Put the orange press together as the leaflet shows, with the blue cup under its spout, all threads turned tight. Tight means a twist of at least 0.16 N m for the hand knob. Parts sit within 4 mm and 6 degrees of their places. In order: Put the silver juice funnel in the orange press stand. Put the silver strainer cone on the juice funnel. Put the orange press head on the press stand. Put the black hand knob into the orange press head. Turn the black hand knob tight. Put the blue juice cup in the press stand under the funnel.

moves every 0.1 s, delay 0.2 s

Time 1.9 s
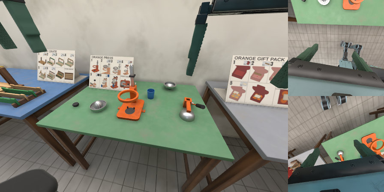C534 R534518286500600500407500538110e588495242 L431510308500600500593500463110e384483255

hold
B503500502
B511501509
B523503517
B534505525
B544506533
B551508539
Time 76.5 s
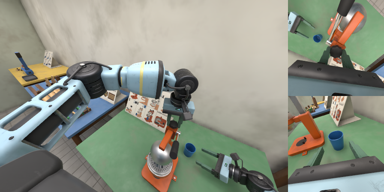C534 R578650316433534566570500571083e616604207 L531591322500600500411500546035e454536322

L500500500501554499500
L500499500501554499500
L500499500500555498500
L500499500500555498500
L500499500501554498500e498503501
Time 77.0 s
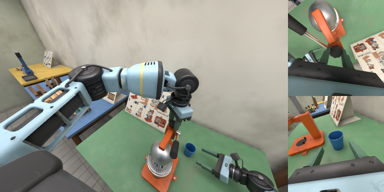C534 R578649315433534566570500571083e616604207 L531591322499600500493500600035e455539322

L500499500501554498500
L500499500501555498500
L500499500500555498500
L500499500500554498500
L500499500500551498500e497499500
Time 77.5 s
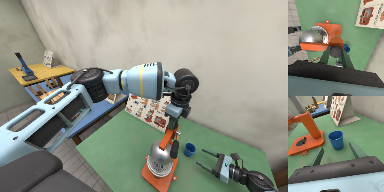C534 R578649315433534566570500571083e616604207 L531591322499600500582501557035e455541322

L500499500500539498500
L500499500500525498500
L500499500500519498500
L500499500500518498500
L500499500500517498500
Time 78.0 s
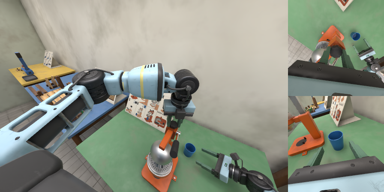C534 R578650316433534566570500571083e616604208 L531592322498600500600502491035e455541322

L500499500499517498500
L500499500499518498500
L500500500500499500500
hold
hold
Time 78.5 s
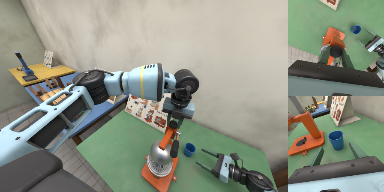C534 R578650316433534566570500571083e616604208 L531592322498600501591502459035e455542322

hold
hold
L500500500500499500512
hold
hold
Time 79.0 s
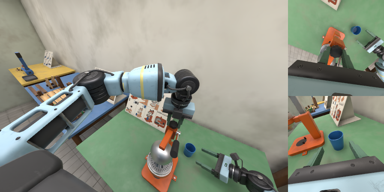C534 R578650316433534566570500571083e616604207 L531592322498600501594502465038e455542322

hold
R496504505 L500490500
R492508510 L497480501
R487509514 L487474505
R485509517 L475474511
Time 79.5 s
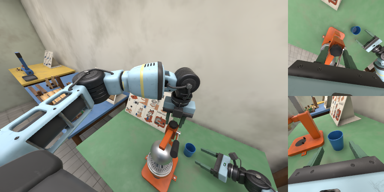C534 R576652318433534566570500571083e614605210 L531587323498600501594502466047e455540322

R484507517 L463478516500500499500
R485505515 L456484518
R487503513 L455487518499500499500
R490501511 L459488516
R495501506 L469491513500501500500
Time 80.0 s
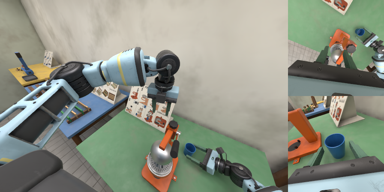C534 R569655326433534566570500571083e609608217 L514577329500600501594501466047e441536324

L480494509e482497498
L490497504e490495498
Le497497499
L500500500
hold
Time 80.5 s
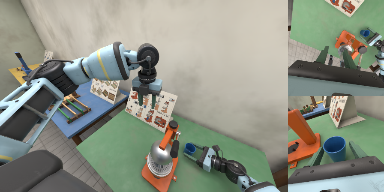C534 R567655328433534566570500571083e607609220 L501573335500600500594500465047e427535323

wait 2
R499500500500500500460
R500500500500500500460
R500500500500500500460
R500500500500500500460
R500500500500500500460
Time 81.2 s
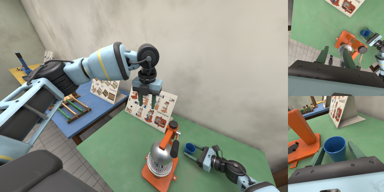C534 R567655328433534566570500571061e607609220 L501574335500600500594500465047e427535323

R500500500500500500490
R500500500500500500490
R500500500500500500490
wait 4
R499490499
R498481495
R493483480
R485490464500501500500
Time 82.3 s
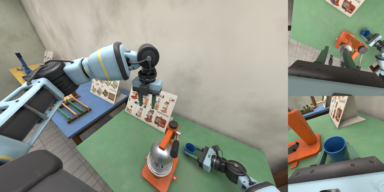C534 R567654328433534566570500571056e608608219 L501574335500600500594500465047e427535323

R480494455
R478496452
R475498453500501501500
R472499455
R468499458
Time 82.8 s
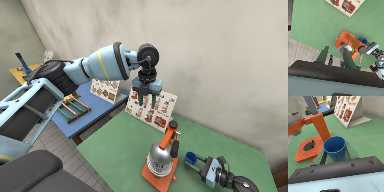C534 R558648306435535567572500570056e618603200 L501574335500600500594500465047e427535323

R465500460501500500500
R463500465e510486507
R462499469500501500500e508488516
R460501471e501497518
R457502473e494507518
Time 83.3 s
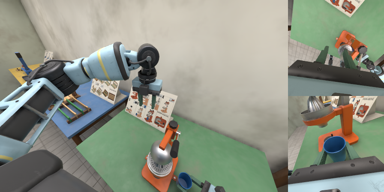C534 R541648286435534568573500569056e622598196 L501574335500600500594500465047e427535323

R460502490500500500500e488513525
R467502509e485514532
R479502520e487509529
R491502521e492503521
R497500513e496500512
